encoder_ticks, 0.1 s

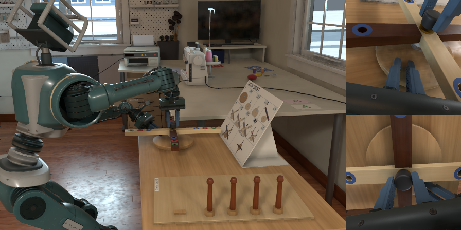R joints 98 10 -108 64 -76 79 165, 555 -43 95, 1 -1 -100, -92 39 -1, 31. L joints 30 27 -39 98 -121 47 -22, 539 33 35, 48 -72 -50, -83 -56 1, 12. Torso joints 264. Base. Camera -391 -1362 625, 56 78 -29, 81 -59 -1
3164,2158,820,2781,1183,2944,3923,31,2385,2355,1609,3161,675,2587,1801,12,264,0,0,2048

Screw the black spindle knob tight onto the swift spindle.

3164,2158,820,2781,1183,2945,3922,1,2384,2353,1605,3156,672,2590,1801,12,264,0,0,2048
